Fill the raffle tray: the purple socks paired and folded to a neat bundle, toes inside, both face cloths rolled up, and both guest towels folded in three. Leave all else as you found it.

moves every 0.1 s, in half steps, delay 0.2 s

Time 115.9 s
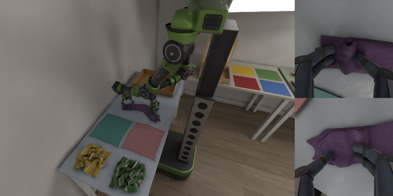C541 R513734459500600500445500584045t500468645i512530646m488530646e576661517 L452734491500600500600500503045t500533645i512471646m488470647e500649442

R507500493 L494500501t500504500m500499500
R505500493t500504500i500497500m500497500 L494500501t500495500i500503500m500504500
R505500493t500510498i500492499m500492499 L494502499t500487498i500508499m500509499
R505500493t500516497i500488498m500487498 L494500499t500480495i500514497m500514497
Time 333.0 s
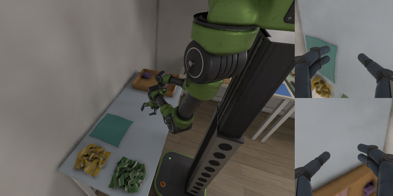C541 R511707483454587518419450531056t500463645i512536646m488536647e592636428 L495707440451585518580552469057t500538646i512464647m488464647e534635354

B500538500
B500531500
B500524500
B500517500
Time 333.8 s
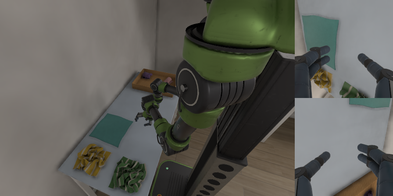C541 R503707462454587518419450531056t500463645i512536646m488536647e584636408 L487707419451585519580552469057t500538646i512464647m488464647e526635334

R493478473500500502500t500505500i500495500m500495500 L493470471500500502500t500495500i500505500m500505500
R484462449m500495500 L482452446502500504500t500494500i500505500m500505500
R478450434502500504500t500505500i500495500m500495500 L476438428503502506500t500494500i500505500m500506500
R475446422t500501500i500499500m500499500 L475434418503502506500t500495499i500504499m500504499
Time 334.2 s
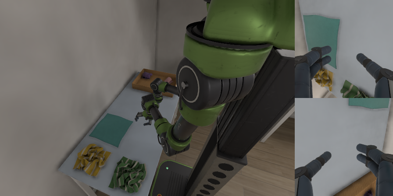C541 R503704459453586518420450532048t500467645i512532646m488532647e586636407 L485703416451585519579553469048t500533646i512468647m488468647e527636330

R475450418500502504500t500506499i500495499m500495499 L474434416503500506500i500503500
R474458416500502504500t500502500i500498500m500498500 L474440414503500506500t500499500m500501500
R474464416t500508498i500494499m500493499 L472446413501500506500
R476470412t500502500i500499500m500499500 L473452408
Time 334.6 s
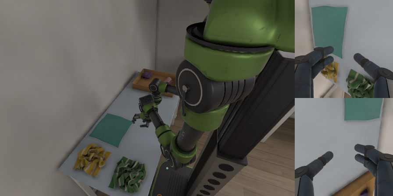C541 R498696446452585520421448532040t500471645i512528646m488528646e591635409 L481692402449583521577556470040t500529645i512472647m488472646e531637317

R475474406t500498501i500501501 L475456406498500500500
R477478402i500502501m500502501 L477460402
R478480400 L476464400498500496500
R480482396t500499500 L478468396498498496500
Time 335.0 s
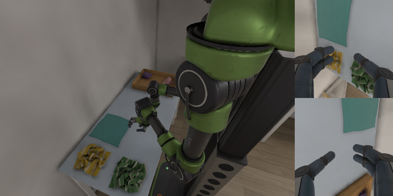C541 R493691431451585520421447532039t500472645i512528647m488527646e592635414 L476684386448583521577556469040t500529646i512472647m488472647e536637307

R482484395 L482472397498498496500
R484490409 L486478411
R488494429 L490484431
R493498457 L495492458
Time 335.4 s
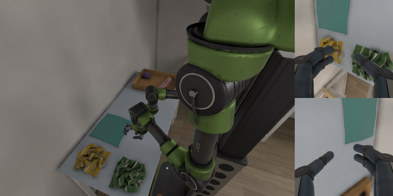C541 R490689413451585520421447532040t500471645i512528647m488528647e588636418 L472679369450584520579554469040t500529646i512472647m488472647e544636301

L498496480
R501500494
hold
hold
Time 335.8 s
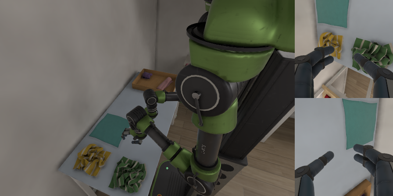C541 R488688408451585520421447532040t500471645i512528647m488528647e586636419 L471678364450584520578554469040t500529646i512472647m488472647e547635300

R497498492t500502500i500499500m500498500 L490508483500500498500t500498499i500502499m500502499
R490498483t500507499i500495499m500494499 L478520466497500494500t500492498i500506499m500506499
R481498472t500502500i500498500m500497500 L459536444497500490500t500498500i500502500m500501500
R476498465t500508498i500493498m500493498 L448546431495500489500t500493498i500505499m500505499
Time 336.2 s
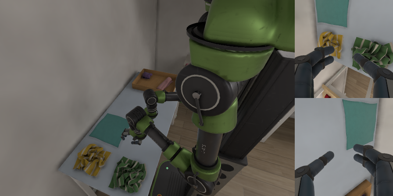C541 R488688407451585520421447532036t500473645i512526646m488526647e585636419 L469680362451585519579553469035t500526645i512474646m488474646e547635301

R471498461500498498500t500499500i500500501m500501500 L441552424495500489500t500501501i500500501m500501501
R471500461t500498501i500501501 L441554424494500487500t500496499i500503499m500503499
R471498461498500496500 L445556428494500487500t500502501i500499500m500500501
R476498463i500501500 L448554431492500487500t500502501
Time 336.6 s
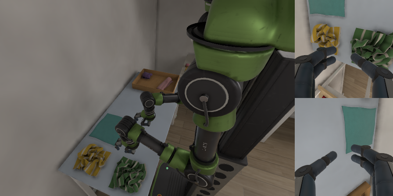C541 R483688401452585519421448531031t500475645i512524647m488524646e579637418 L460688350458589517583546467029t500523645i512477646m488477646e546636307

R476498465498500498500 L455554439493500489500i500499501
R476498465498498498500 L458552446492498487500
R478500466 L463554454492498487500
R478500468498500496500 L465552460492500485500
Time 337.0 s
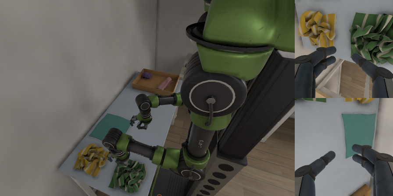C541 R478688395453586518420449532034t500474646i512525647m488525646e572637416 L451698339465593514586538466031t500525646i512476647m488476647e538637312

R478502470 L468552463492500483500
R478502470498500496500 L468552465492500483500
R480504470 L470552469492500481500
R481504472500500496500 L473552471492500481500
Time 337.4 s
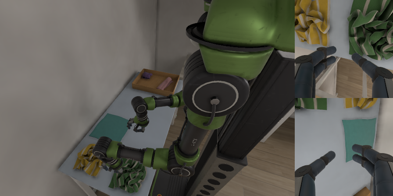C541 R474689389455587518419451532034t500474646i512525647m488525646e566637414 L445708332474596510589528464031t500525646i512476647m488476647e527637315

R481506474500500496500 L477550474492500483500
R483506478498500496500 L480548480492500483500
R486506481 L484542486494500485500
R490506485498500498500 L491532493495500489500
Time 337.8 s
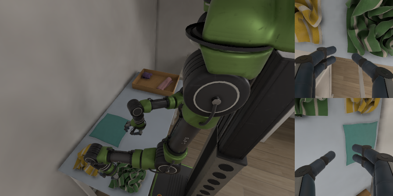C541 R471690385457589517418453532034t500474646i512525647m488525646e561637412 L441717327485599506592516463031t500525646i512476647m488476647e515636317

L498518496
hold
hold
hold
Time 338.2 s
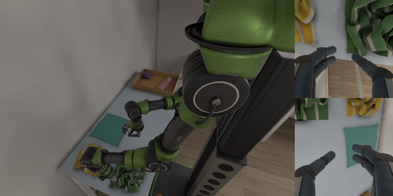C541 R469691383458589517417454533034t500474646i512525647m488525646e559636411 L439721326490599504592510463031t500525646i512476647m488476647e509634317

hold
hold
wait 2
L502498502
hold
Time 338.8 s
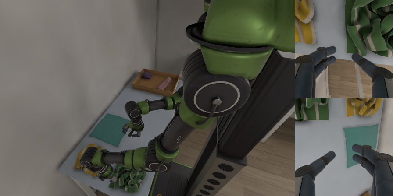C541 R469691383458589516417454533034t500474646i512525647m488525646e559636411 L439721326490599504592510463031t500525646i512476647m488476647e509634317

R504498502
L502498502
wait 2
L500506500500498498500t500499500i500501500m500502500
L498514500m500501500
L494526499
L496532498500500498500
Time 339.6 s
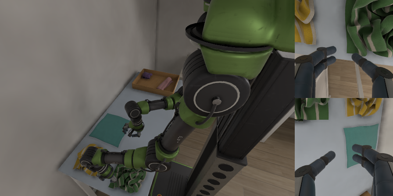C541 R469691383458589516417454533034t500474646i512525647m488525646e559636411 L439722326491600503593510463030t500524646i512477647m488477647e508634318

L496536498
L502536498500500500500
L504532498500500502500
L510526497
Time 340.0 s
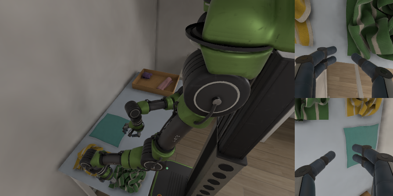C541 R469691383458589516417455533034t500474646i512525647m488525646e559636411 L438728326492600503593509464029t500524646i512477647m488477647e503632318

L517518494
L525510491500500498500
L531504490497500494500
L533500488497500492500
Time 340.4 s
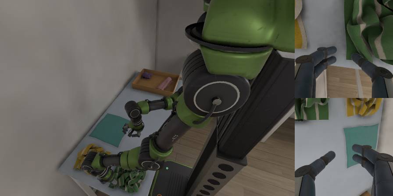C541 R469691383458589516417454533034t500474646i512525647m488525646e559636411 L440732325491600503593509464029t500524646i512477647m488477647e503633318

L529500491497500490500
L525502491497500490500
L517506494497500490500
L512506497497500492500
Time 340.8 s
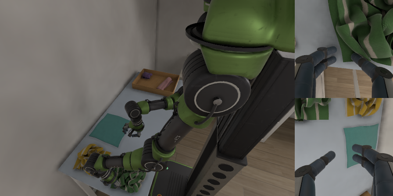C541 R469691383458589516417454533034t500474646i512525647m488525646e559636411 L445733323496600502593505464029t500524646i512477647m488477647e505633318

L506504499497500494500
hold
hold
hold
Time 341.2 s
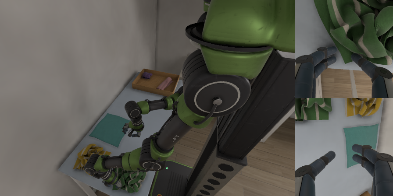C541 R469691383458589516417455533034t500474646i512525647m488525646e559636411 L446734323500600500593500464029t500524646i512477647m488477647e502632318

hold
L504498500503494512500t500491500i500509500m500509500
L506496497507488523500t500498499i500502499m500502499
L511494495507480527500t500493498i500506498m500506498
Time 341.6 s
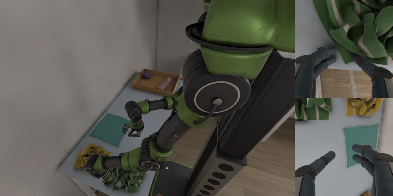C541 R469691383458589516417455533034t500474646i512525647m488525646e559636411 L446734323499600501593501464025t500522646i512479647m488479647e503633318

L511492493507472523500t500495500i500505500m500506500
L511494493504468518500t500497501i500503501m500504501
L509498495504466516500t500497501i500503501m500503501
L509500495501464512500m500501500
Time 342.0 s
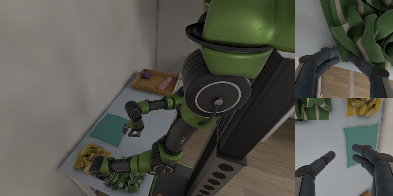C541 R469691383458589516417454533034t500474646i512525647m488525646e559636411 L447733322485599503596515478013t500515645i512485646m488486647e515636315

L509500495501464508500t500493497i500505498m500506498
L510500497500468504500t500498500i500503500m500503500
L510500499500474500500t500496499i500504499m500504499
L506500499501484490500t500492497i500507498m500507498
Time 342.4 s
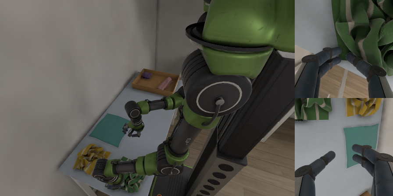C541 R469691383458589516417455533034t500474646i512525647m488525646e559636411 L448733321479598500598521499004t500511644i512488646m488489646e520637315

L500500500501492478500t500499500i500501500m500501500
L496502500502498468500t500504502i500498501m500498501
L494502501502500464500
L496500500501500474500m500497501
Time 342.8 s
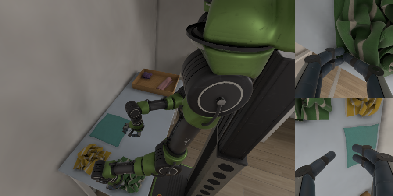C541 R469691383458589516417454533034t500474646i512525647m488525646e559636411 L449734321490599499599510506000t500509644i512491646m488492646e513635315

L500498500
hold
hold
hold
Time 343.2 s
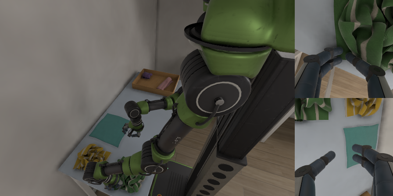C541 R469691383458589516417455533034t500474646i512525647m488525646e559636411 L449734321501600500600499506005t500512646i512489646m488489647e504633315

hold
L504498504502500498500
L507498505501500494500
L507498505501500494500
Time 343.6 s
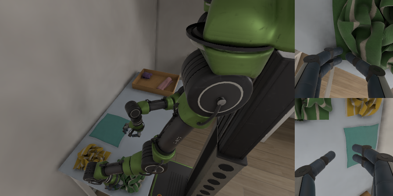C541 R469691383458589516417454533034t500474646i512525647m488525646e559636411 L449734321501600500600499506005t500512646i512489646m488489647e504633315

L504498504501500492500
L502500502500500486500
L500502500502500482500
L500502500500500484500
